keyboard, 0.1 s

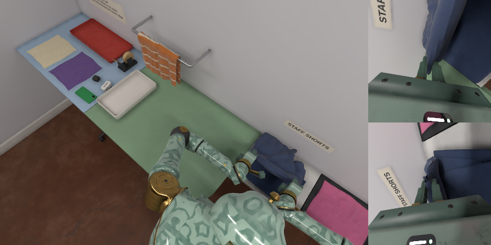R 499 1015 275, 57 54 63, -36 84 -40, 12. L 333 1011 415, 56 52 64, -34 85 -40, 12. Base. Camera 1129, 0 86 51, 100 1 0

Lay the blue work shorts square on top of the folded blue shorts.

R> a2 f4 s3 x5 L> a2 f4 s3 x6
